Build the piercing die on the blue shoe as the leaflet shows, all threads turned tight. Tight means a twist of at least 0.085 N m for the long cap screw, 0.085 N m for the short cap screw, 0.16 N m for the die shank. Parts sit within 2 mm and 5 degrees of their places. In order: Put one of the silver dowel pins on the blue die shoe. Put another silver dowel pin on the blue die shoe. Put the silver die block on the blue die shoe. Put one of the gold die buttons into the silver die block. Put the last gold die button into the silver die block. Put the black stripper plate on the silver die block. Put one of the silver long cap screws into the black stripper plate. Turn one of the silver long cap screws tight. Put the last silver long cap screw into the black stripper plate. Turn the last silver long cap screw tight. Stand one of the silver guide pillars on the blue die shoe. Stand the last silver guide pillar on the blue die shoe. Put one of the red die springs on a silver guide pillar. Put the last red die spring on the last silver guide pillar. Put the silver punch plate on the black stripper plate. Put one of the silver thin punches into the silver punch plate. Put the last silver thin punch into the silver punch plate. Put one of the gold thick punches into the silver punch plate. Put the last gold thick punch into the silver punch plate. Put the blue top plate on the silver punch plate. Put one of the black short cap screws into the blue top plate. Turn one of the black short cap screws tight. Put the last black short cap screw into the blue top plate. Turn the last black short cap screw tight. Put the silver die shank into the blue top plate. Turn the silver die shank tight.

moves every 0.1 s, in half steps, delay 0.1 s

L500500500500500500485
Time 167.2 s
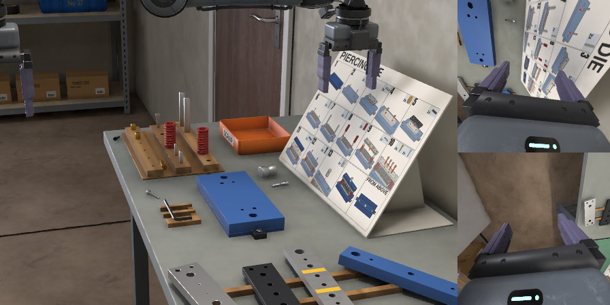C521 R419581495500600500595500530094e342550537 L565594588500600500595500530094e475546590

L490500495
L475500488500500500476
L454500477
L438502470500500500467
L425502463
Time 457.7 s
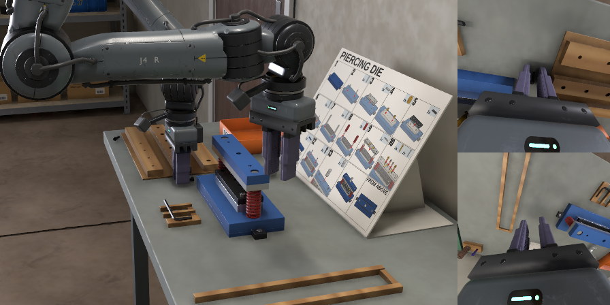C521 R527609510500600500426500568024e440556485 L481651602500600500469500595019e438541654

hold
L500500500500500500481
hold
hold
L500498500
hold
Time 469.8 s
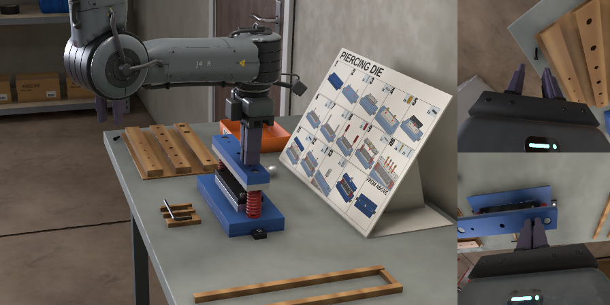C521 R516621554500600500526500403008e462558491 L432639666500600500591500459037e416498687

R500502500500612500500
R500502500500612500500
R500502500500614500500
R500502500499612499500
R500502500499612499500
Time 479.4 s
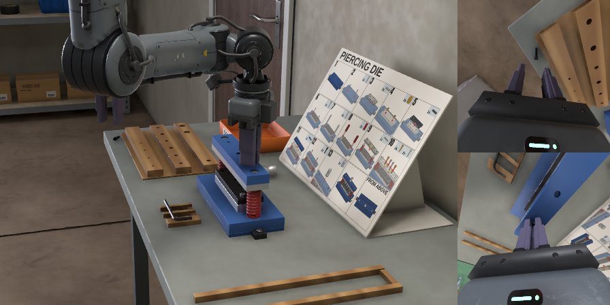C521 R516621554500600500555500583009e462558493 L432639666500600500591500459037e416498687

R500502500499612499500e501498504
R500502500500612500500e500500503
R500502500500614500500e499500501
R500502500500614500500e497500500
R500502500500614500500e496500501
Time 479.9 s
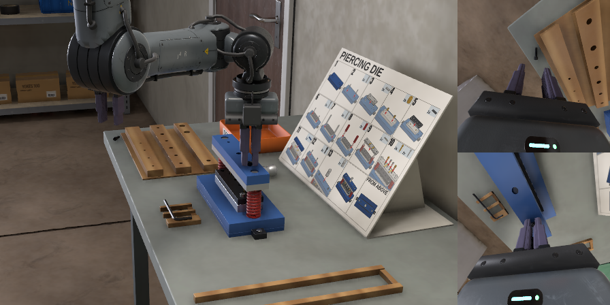C521 R516621554500600500600500491009e463558495 L432639666500600500591500459037e416498687

R499502501500614500500e497500503
R499502501500604500510e498500504
R499502501500564500500
R499502501500522500500
R499502501500504500500
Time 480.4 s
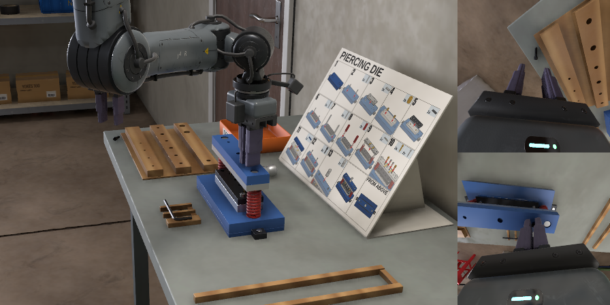C521 R516622554500600500553500415009e462558496 L432639666500600500591500459037e416498687

hold
hold
R501498499500492500500
R500498500500452500500
R500498500500408500500
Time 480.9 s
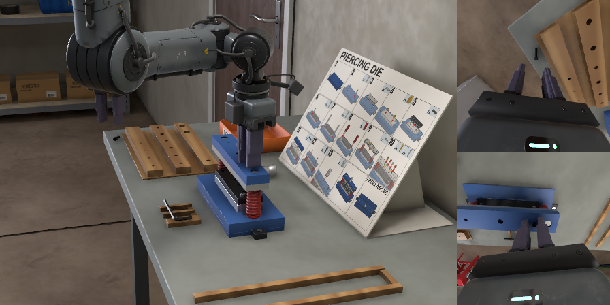C521 R516622554500600500553500415019e462558496 L432639666500600500591500459037e416498687

R500500500500390500500
R501498499500388500500
R500500500501388501500
R500500500501388501500
R500500500501388499500
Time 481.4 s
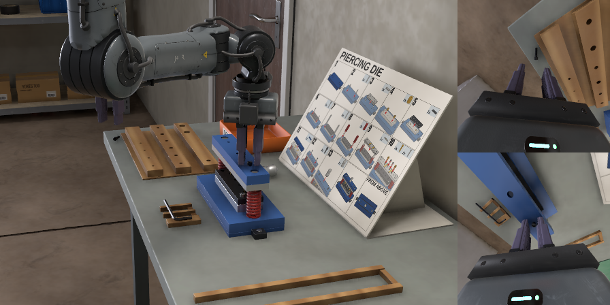C521 R516621555500600499600500497019e461559490 L432639666500600500591500459037e416498687

R501500499501386499500
R500500500501386501500
R501498501501388501500
R500500500500388500500
R499502499500388500500
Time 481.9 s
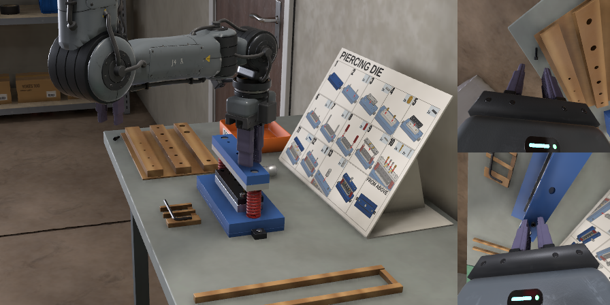C521 R516621555500600500540500592019e458559486 L432639666500600500591500459037e416498687

R500500500500388500500
R501500501500388500500
R500500500500388500500
R500500500501388501500
R500500500501388501500
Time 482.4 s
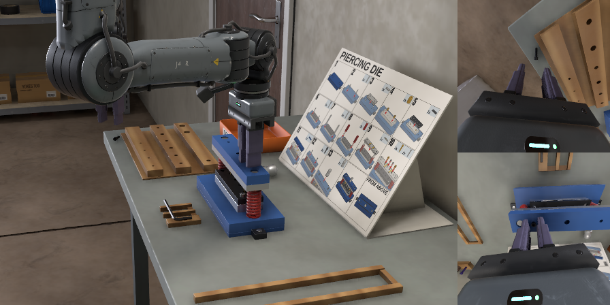C521 R516621554501600500447501585019e458559485 L432639666500600500591500459037e416498687

R499500501500388500500
R500500500499386499500
R501500499500386500500e519500518
R500500500499388501500
R501500501499388501500
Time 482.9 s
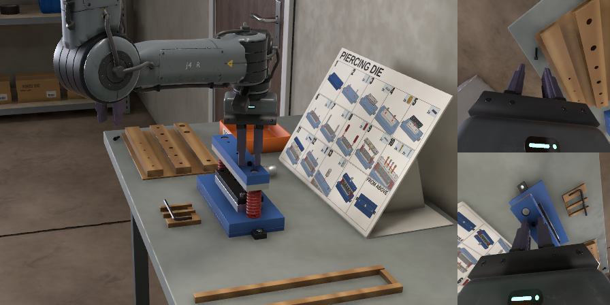C521 R516622554501600501400501493019e460559488 L432639666500600500591500459037e416498687

R499500501500388500500
R500500500500388500500
R500500497499388501500e511498512
R501498501499388501500e500498508
R497502500500388500500e500498503
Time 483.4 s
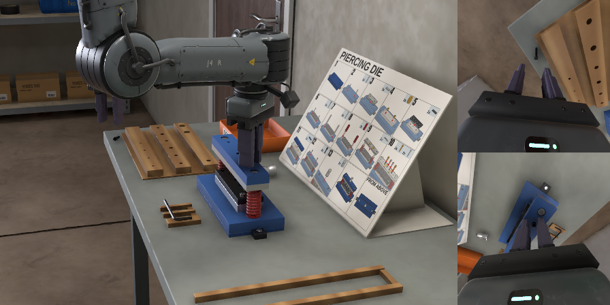C521 R516621554500600500458500409019e466558492 L432639666500600500591500459037e416498687

R500502500500386500500e500500500
R501500499500386500500e497500500
R499500501500386500500e499498501
R499502501500388500500e503500500
R500500500500396500482e501500499
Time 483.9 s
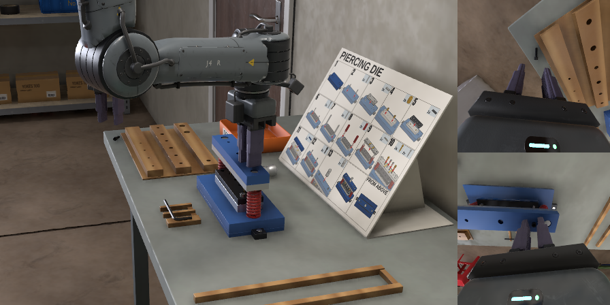C521 R516621555500600500560500420019e466558492 L432639666500600500591500459037e416498687

R501500499500434500500
R500500500500476500500
hold
R500500500
hold
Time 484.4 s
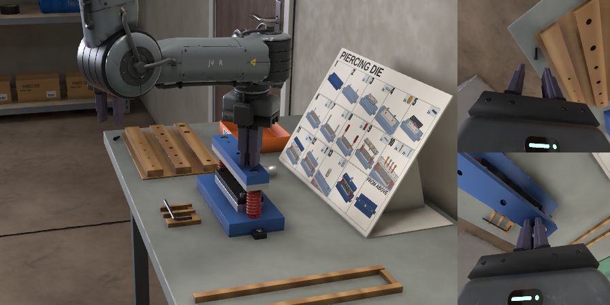C521 R516622554500600500591500460009e467558492 L432639666500600500591500459037e416498687

hold
hold
R500500500500548500500
R500500500500596500500
R500500500500612500500
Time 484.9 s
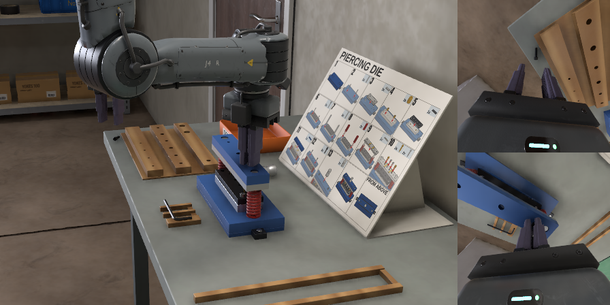C521 R516622554500600500578500438008e466558492 L432639666500600500591500459037e416498687

R500500500500612500500
R499500501500614500500
R499500501500614500500
R499502501500612500500
R499502501500612500500
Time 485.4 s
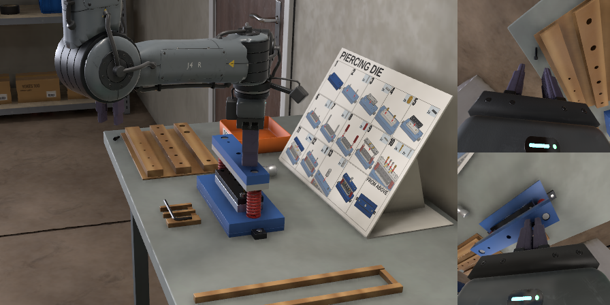C521 R516622554500600500472500404008e459559488 L432639666500600500591500459037e416498687

R499502501500612500500
R499502501500612500500
R499502501500614500500
R500502503500614500500
R500502503500612500500
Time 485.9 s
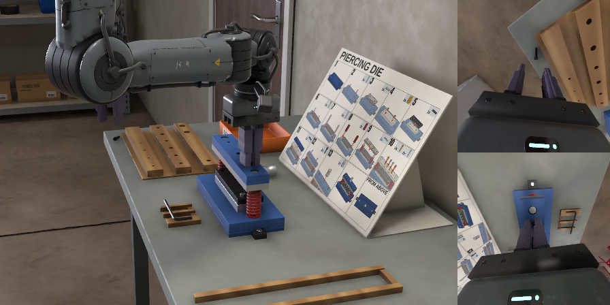C521 R516622554500600500405500469008e457559486 L432639666500600500591500459037e416498687

R500502503500612500500
R500502503500612500500
R500502503501612499500
R500502503501612499500
R500502503500614500500e511500517
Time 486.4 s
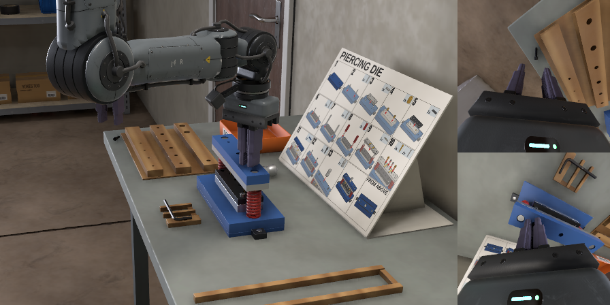C521 R516622554500600500427500569008e458559486 L432639666500600500591500459037e416498687

R501502501500614500500
R501502501500612500500
R501502501500612500500
R501502501500612500500
R501502501500612500500
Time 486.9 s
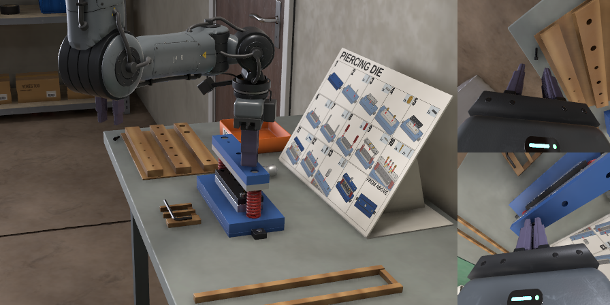C521 R516622554500600500526500597008e461558491 L432639666500600500591500459037e416498687

R501502501500612500500
R500502500500614500500e499498520
R500502500500614500500e497498506
R500502500500612500500e497500503
R500502500500612500500e500500503
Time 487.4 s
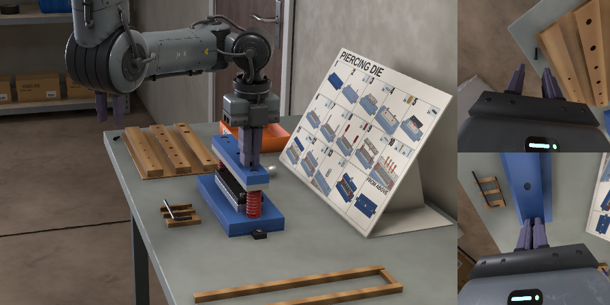C521 R516622554500600500597500523008e462558496 L432639666500600500591500459037e416498687

R500502500500612500500e499500501
R500502500500614500500e499498501
R500502500500614500500e499498501
R499502501500606500510e500498506
R499502501500566500500
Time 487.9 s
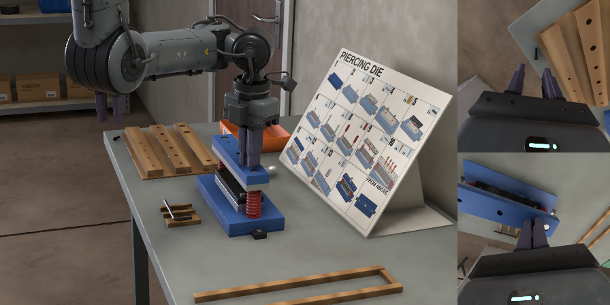C521 R516622554500600500567500426008e462558496 L432639666500600500591500459037e416498687

hold
hold
R500500500500492500500
R503498500500452500500
R503498500500408500500
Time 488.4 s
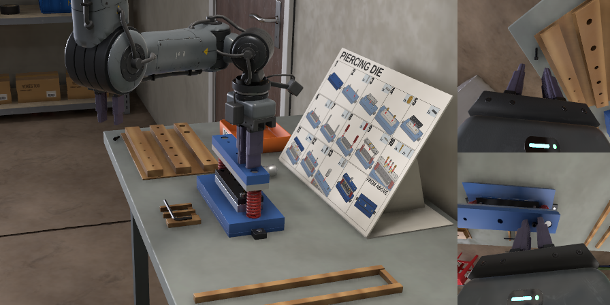C521 R516622555500600500557500418018e461558497 L432639666500600500591500459037e416498687

R499500499500390500500
R499498499500388500500
R500498500500388500500
R500500500500386500500
R500502500501386501500
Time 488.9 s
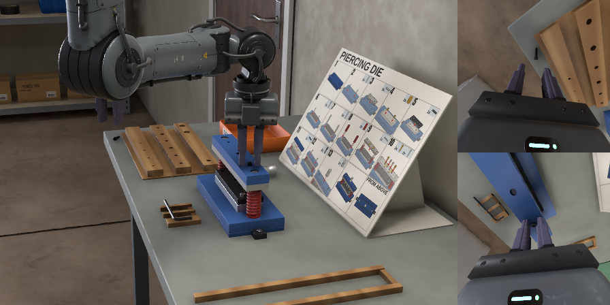C521 R516622555500600499600500508018e461559490 L432639666500600500591500459037e416498687

R500500500503388500500
R500500500503388500500
R500500500500388500500
R501500501500388500500
R500500500500388500500
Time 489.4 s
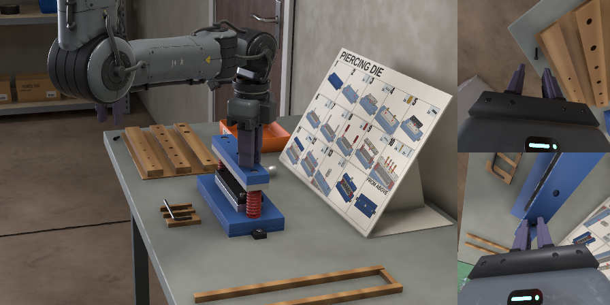C521 R516622555500600500540500592018e458559486 L432639666500600500591500459037e416498687

R499500499500388500500
R500500500500388500500
R501500501501388501500
R500500500501388501500
R500500500500386500500
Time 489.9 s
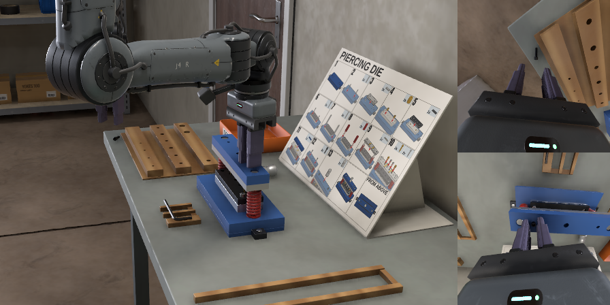C521 R516622555500600500431500572018e457559486 L432639666500600500591500459037e416498687

R500500500500386500500
R501500501500388500500
R500500500500388500500e521498516
R500500500500388500500
R500500500500388500500
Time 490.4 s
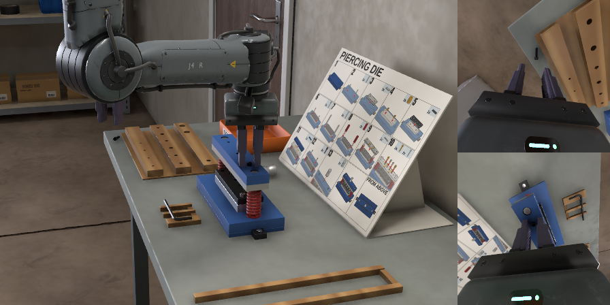C521 R516622554500600501401501483018e460559488 L432639666500600500591500459037e416498687

R499500501499388501500
R500500500499388501500
R500500500500386500500e514498509
R501500499500388500500e503500503
R499502499500388500500e499500501
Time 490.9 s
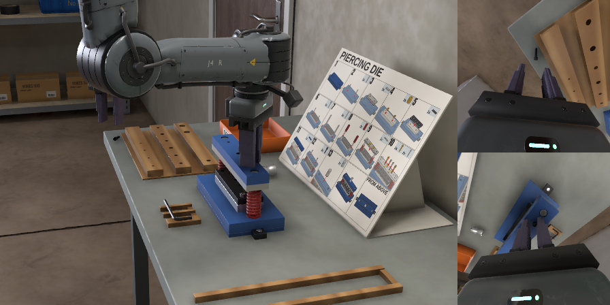C521 R516622554500600500468500405018e467558492 L432639666500600500591500459037e416498687

R500500500500386500500e500500500
R500500500500386500500e501498501
R500500500500388500500e500498500
R500500500500388500500e500500500
R500502500500394500482e499500499
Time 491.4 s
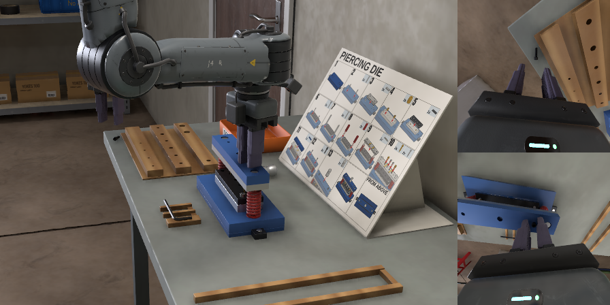C521 R516622554500600500568500427018e467558492 L432639666500600500591500459037e416498687

R500500500500434500500
R500500500500478500500
R500500500500496500500
hold
hold
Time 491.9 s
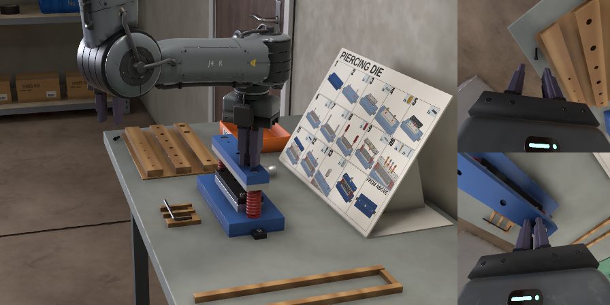C521 R516622554500600500591500460010e467558492 L432639666500600500591500459037e416498687

hold
hold
R500500500500548500500
R500500500500596500500
R500500500500612500500
R500500500500614500500
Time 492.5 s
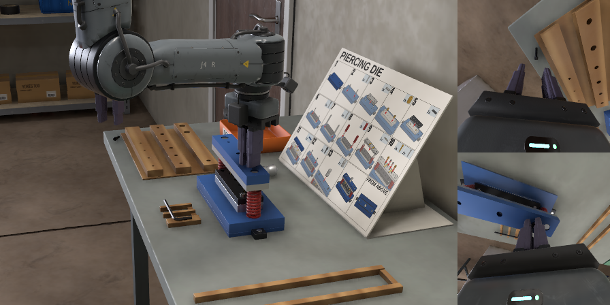C521 R516622554500600500564500423009e464558491 L432639666500600500591500459037e416498687

R499500501500614500500
R499500501500612500500
R499500501500612500500
R499500501500612500500
R499500501500612500500
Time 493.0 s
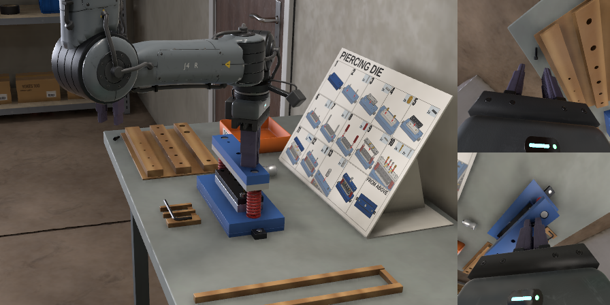C521 R516622554500600500462500408009e459559487 L432639666500600500591500459037e416498687

R499500501500612500500
R499500501500612500500
R500500503500614500500
R500500503500614500500
R500500503500612500500
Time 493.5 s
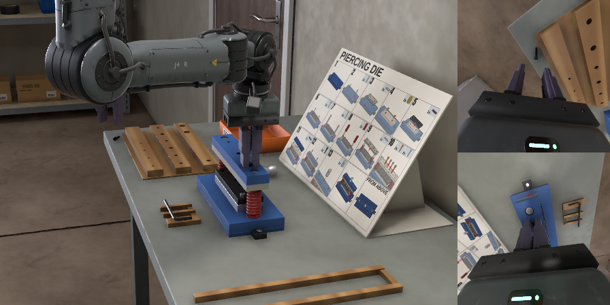C521 R516622554500600500400500490009e457559486 L432639666500600500591500459037e416498687

R500500503500612500500
R500500503500612500500
R500500503500612500500
R500500503501612499500e506500519
R501500501501612499500
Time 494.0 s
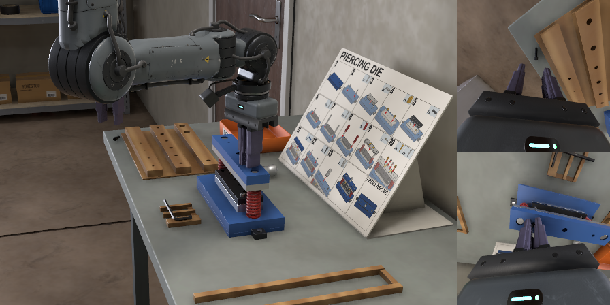C521 R516622554500600500444500583009e458559487 L432639666500600500591500459037e416498687

R501500501500612500500
R501500501500612500500
R501500501500612500500
R501500501500612500500
R500500500500612500500e502498526
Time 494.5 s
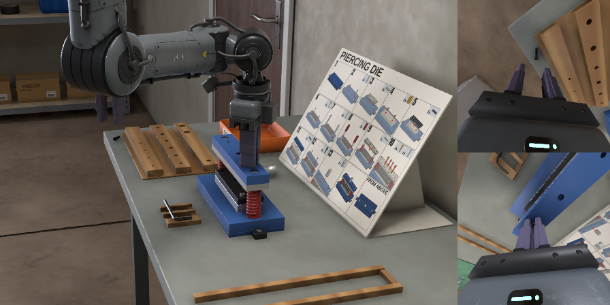C521 R516622554500600500546500589009e461558493 L432639666500600500591500459037e416498687

R500500500500612500500e498498515
R500500500500614500500e498500504
R500500500500614500500e499502501
R500500500500614500500e499502501
R499500501500614500500e499500501
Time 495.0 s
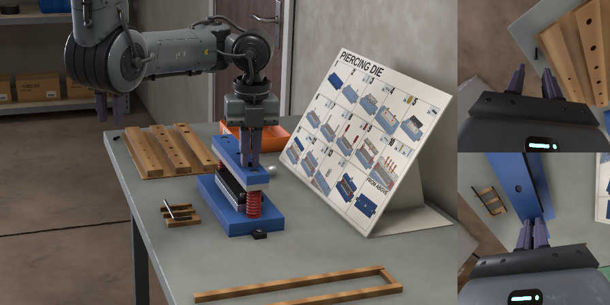C521 R516622554500600500600500502009e461558496 L432639666500600500591500459037e416498687

R499500501500614500500e500500500
R500500500500614500500e500500500
R500500500500606500500e500500503
R499500501500566500500
R499500501500524500500
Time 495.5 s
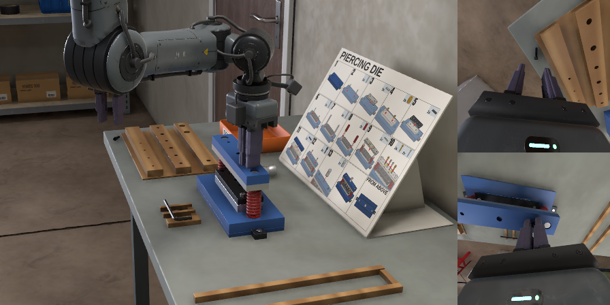C521 R516622554500600500555500417009e461558497 L432639666500600500591500459037e416498687

hold
hold
R499500501500500500510
hold
hold
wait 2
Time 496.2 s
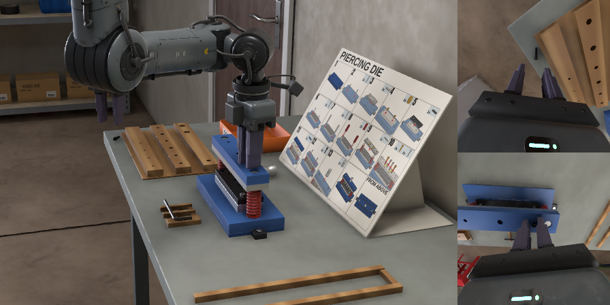C521 R516622555500600500551500414019e461558497 L432639666500600500591500459037e416498687

hold
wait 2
R501500499500460500500
R501500499500418500500
R500500500500404500500
R500500500500404500500
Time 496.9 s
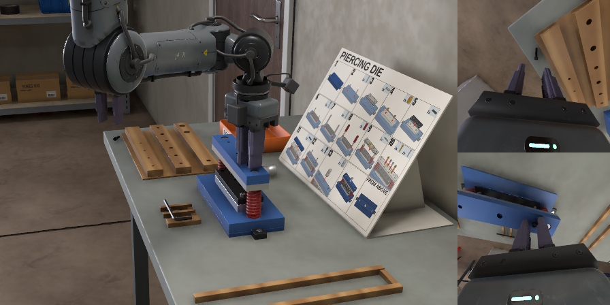C521 R516622554500600500575500433019e461558495 L432639666500600500591500459037e416498687

R500500500500404500500
R499500499500412500481
R500500500501446501500
R500500500501482501500
hold
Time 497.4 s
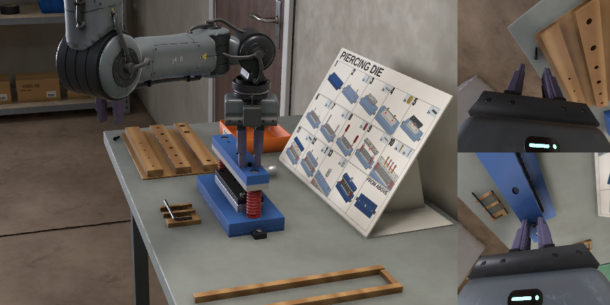C521 R516622554500600499600500506019e460558490 L432639666500600500591500459037e416498687

hold
hold
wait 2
R500500500500530500500
R500500500500560500500
R499500501500572500500
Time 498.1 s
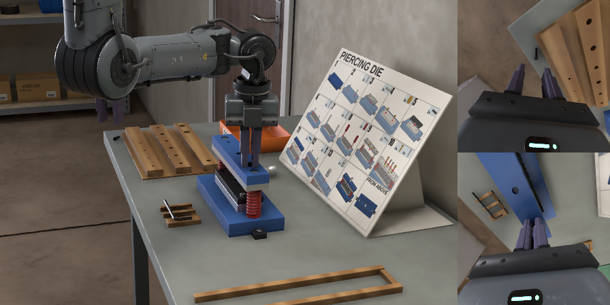C521 R516622554500600500600500498009e460558490 L432639666500600500591500459037e416498687

R500500500500572500500
R500500500500572500500e505500512
R500500500499574499500
R499500501499574501500
R499500501500568500500
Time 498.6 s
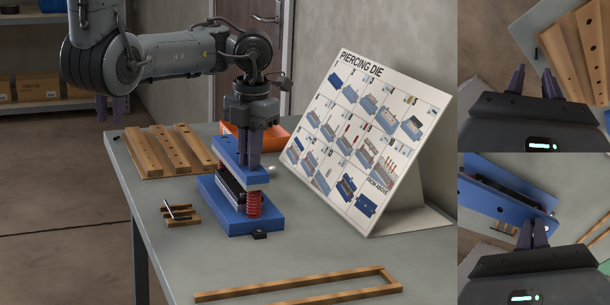C521 R516622554500600500576500435009e461558494 L432639666500600500591500459037e416498687

R499500501500542500500
hold
hold
R499500501500500500510
hold
hold
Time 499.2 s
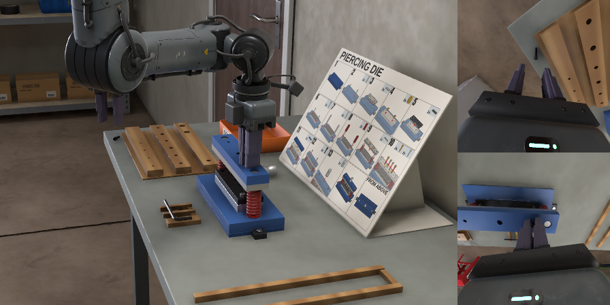C521 R516622554500600500551500414009e461558497 L432639666500600500591500459037e416498687

hold
hold
hold
hold
R501484499500494500500e518500475 L500500500500500500481
R503470494500486500503e532500455 L500502500
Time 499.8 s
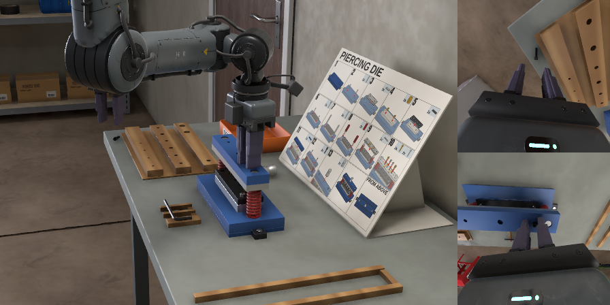C521 R516622555500600500551500414019e461558497 L432639666500600500591500459037e416498687

R508474479500462500500e519500450 L504516499
R507484469500434500504 L504528499
R509490459500410500500 L503536500500498500500
R511490452501398501505 L504538502
R512490451500394503500 L503536500
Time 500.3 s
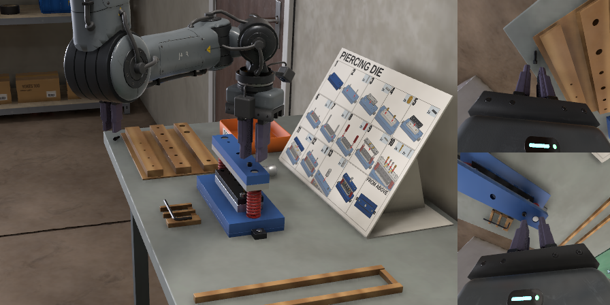C521 R518616547500600500590500456024e464558485 L433646666500600500591500459018e419502685

R512490451500394500500 L500530500
R513490452501394499500 L499520501
R511492452500394500500 L500512500
R512492454500392500500
R513490452500392500500 L501502499500500500483
